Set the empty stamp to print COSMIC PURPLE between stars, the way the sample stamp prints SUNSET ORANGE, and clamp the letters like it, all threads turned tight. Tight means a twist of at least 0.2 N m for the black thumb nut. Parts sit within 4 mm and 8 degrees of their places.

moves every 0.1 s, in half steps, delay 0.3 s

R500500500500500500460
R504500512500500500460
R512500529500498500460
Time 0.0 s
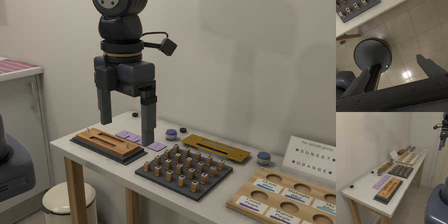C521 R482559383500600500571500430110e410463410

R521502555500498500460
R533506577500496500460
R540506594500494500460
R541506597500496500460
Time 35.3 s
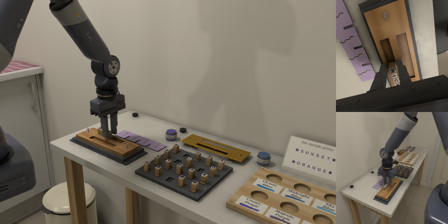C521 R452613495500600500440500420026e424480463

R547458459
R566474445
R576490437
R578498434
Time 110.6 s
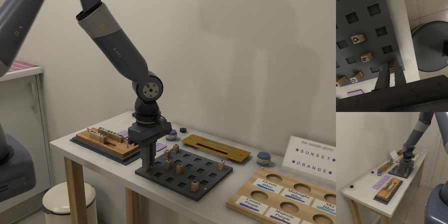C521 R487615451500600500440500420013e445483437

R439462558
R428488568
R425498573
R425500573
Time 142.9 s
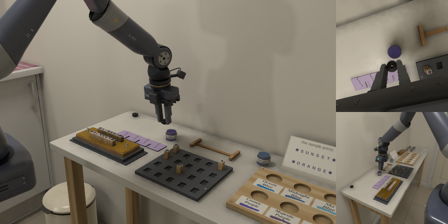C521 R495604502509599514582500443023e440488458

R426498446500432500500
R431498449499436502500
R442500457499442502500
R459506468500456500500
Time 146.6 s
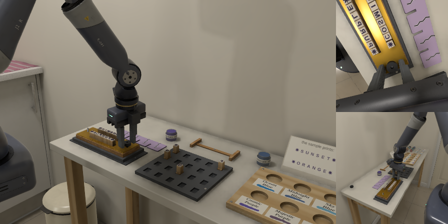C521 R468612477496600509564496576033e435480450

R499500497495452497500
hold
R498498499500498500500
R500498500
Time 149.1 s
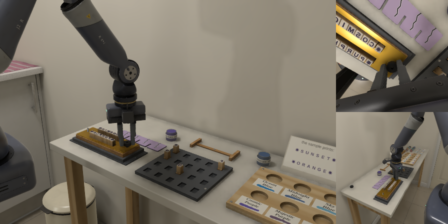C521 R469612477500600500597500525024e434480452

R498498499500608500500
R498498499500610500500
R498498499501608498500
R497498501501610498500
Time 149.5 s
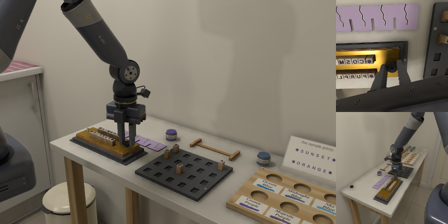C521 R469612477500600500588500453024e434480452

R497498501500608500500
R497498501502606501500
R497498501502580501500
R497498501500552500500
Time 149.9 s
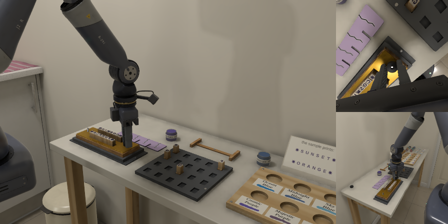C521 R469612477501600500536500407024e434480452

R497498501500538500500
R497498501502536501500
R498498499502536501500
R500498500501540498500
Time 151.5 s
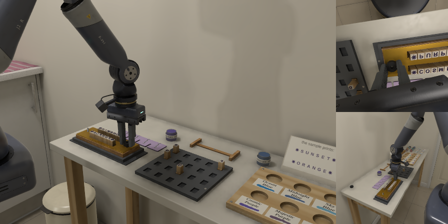C521 R469612477500600500412500547023e434480452

hold
R498498499500500500510
hold
hold
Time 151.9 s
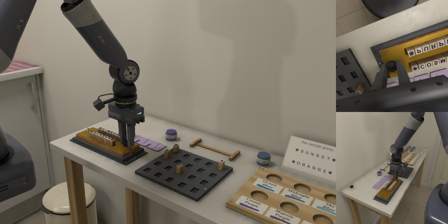C521 R469612477500600500423500564023e434480452

hold
R500500500500492500500
R500500500500454500500
R498500499500412500500
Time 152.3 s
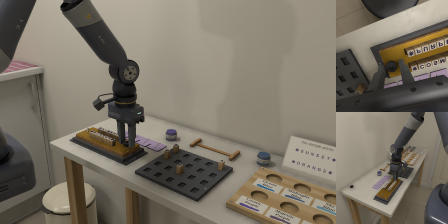C521 R468612477500600500423500564033e434480452

R499498497500394500500
R499498497500392500500
R500500500500390500500
R500500500500390500500
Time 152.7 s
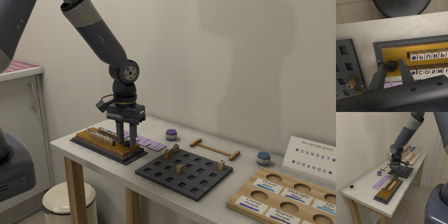C521 R468612477500600500406500535033e434480453

R500498500499388502500
R499498497499392502500
R499500497500390500500
R498500499500390500500
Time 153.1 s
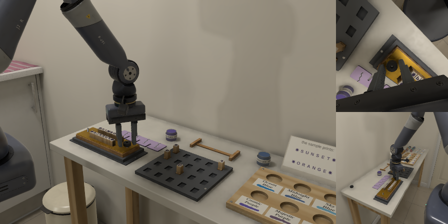C521 R469612477500600500411500455033e434480452

R498498499500390500500
R500498500500392500500
R501500498500392500500
R498500499500392500500
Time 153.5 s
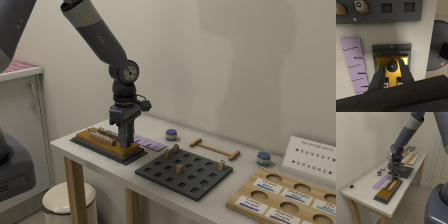C521 R468612477500600500472500404033e434480452

R498498499500392500500
R498498499500390500500
R501500498500392500500
R501500498500392500500
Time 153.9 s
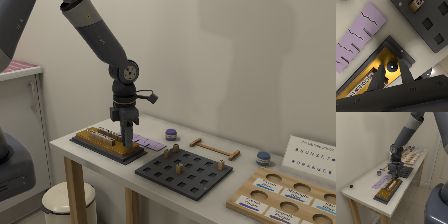C521 R469612477500600500542500409033e434480452

R498498499500390500500
R498498499498392499500
R498500499498392499500
R500500500500392500500
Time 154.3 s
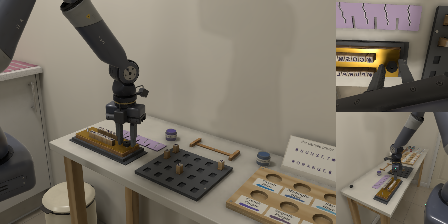C521 R469612477500600501595500468033e434480452

R501498498500392500500
R499498497500388500500
R498500499500390500500
R498500499500392500500
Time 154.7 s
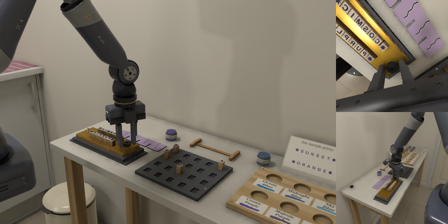C521 R468612477500600500583500556033e434480452

R500500500500390500500
R499498497500398500500
R499498497500436500500
R498498499500476500500
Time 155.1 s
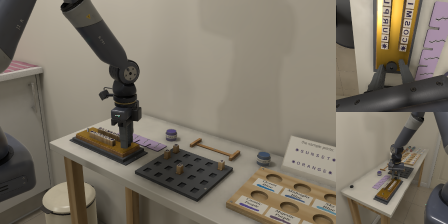C521 R468612477500600500515500599033e434480452

R500500500
hold
hold
hold
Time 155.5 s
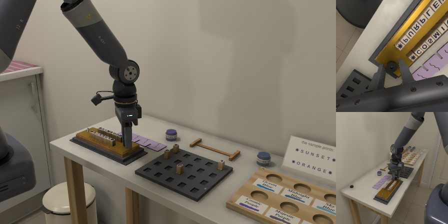C521 R468612477500600500467500594033e434480452

R498498499500502500487
R498498499500506500500
R498500499500512500500
R498500499500524500500
R498500499500556500500
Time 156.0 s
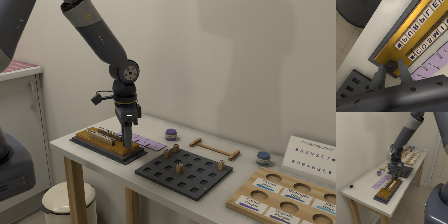C521 R468612477500600500467500595029e434480452

R498500499500588500500
R498500499500604500500
R498500499500606500500
R498500499500608500500
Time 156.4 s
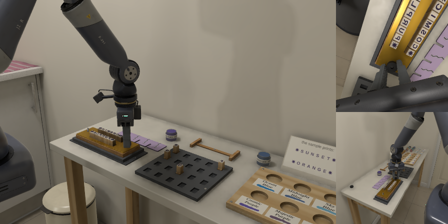C521 R469612477500600500499500600024e434480452

R498500499500608500500
R498500499500608500500
R498500499500608500500
R498500499500608500500
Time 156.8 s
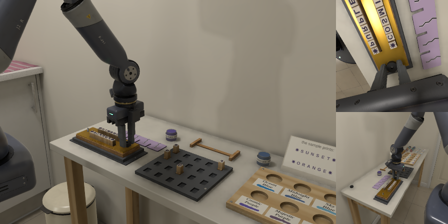C521 R469612477500600500571500571024e434480452

R498500499500606500500
R498500499501608498500
R498500499501606498500
R498500499502606501500
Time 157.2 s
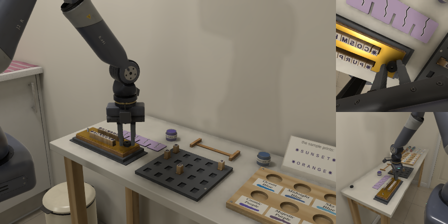C521 R469612477500600500600500507024e434480452

R498500499502610501500
R498500499500608500500
R498500499500608500500
R498500499500610500500
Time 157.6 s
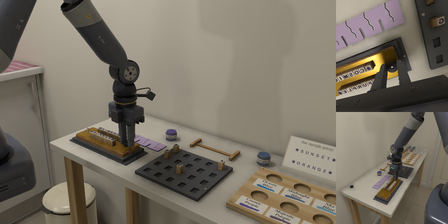C521 R469612477500600500568500426024e434480452

R498500499500608500500
R497500501500608500500
R497500501501608498500
R498500499501606498500
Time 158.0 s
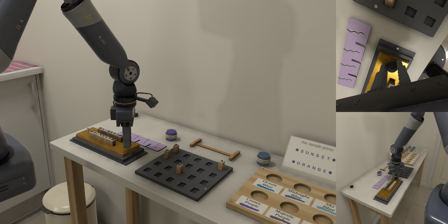C521 R469612477500600500493500400024e434480452

R500500500503608499500
R501500498502608501500
R499500497500610500500
R499500497500608500500
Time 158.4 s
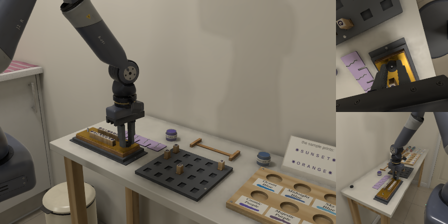C521 R468612477500600500431500428023e434480453

R498500499500606500500
R498500499500606500500
R498500499500598500500
R498498499500562500500
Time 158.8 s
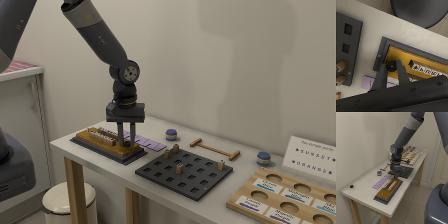C521 R469612477500600500401500511023e434480452

R498498499500524500500
hold
hold
R498498499500500500510
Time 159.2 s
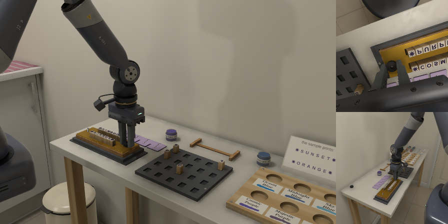C521 R469612477500600500423500563023e434480452

hold
hold
hold
R500500500500492500500
R498500499500454500500
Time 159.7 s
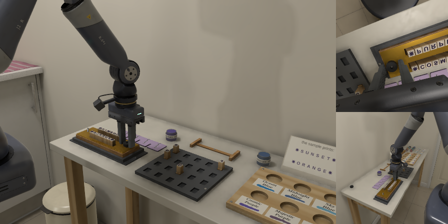C521 R469612477500600500423500564030e434480452

R499500497500414500500
R499498497500394500500
R501498498500392500500
R498500499500392500500
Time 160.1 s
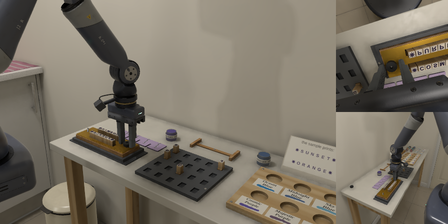C521 R468612477500600500415500552033e434480453

R498500499500390500500
R498500499500392500500
R500498500500388500500
R501498498500390500500
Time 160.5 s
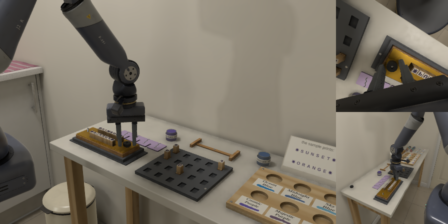C521 R468612477500600500403500475033e434480453

R501498498500390500500
R498500499500392500500
R498500499500390500500
R498500499499390502500
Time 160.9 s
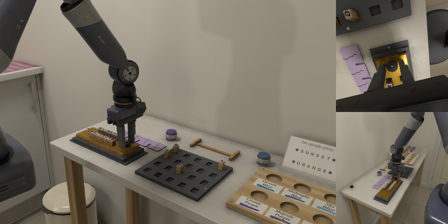C521 R468612477500600500453500412033e434480452

R501498498499392502500
R500498500500392500500
R498498499500392500500
R498500499500390500500
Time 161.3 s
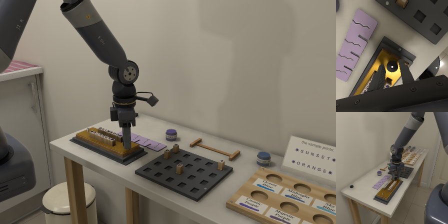C521 R468612477500600500532500405033e434480452

R501500498500392500500
R499500497500390500500
R498498499500388500500
R498498499500390500500
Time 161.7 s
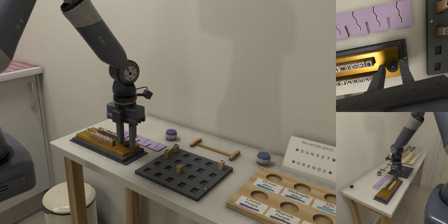C521 R468612477500600500590500457033e434480452

R500498500500390500500
R500500500500390500500
R498500499500390500500
R499500497500390500500
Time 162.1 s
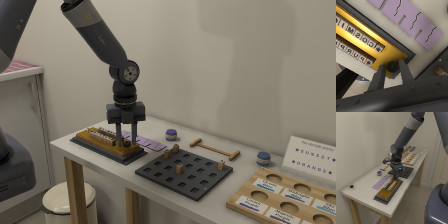C521 R468612477500600500593500537033e434480452

R499498497500392500500
R499498497500390500500
R498498499500398500500
R500500500500434500500
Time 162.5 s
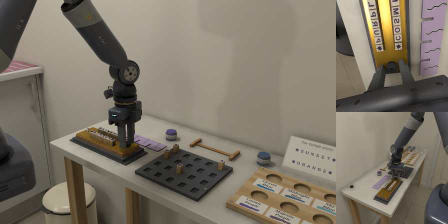C521 R468612477500600500536500593033e434480452

hold
hold
hold
R498498499500502500487
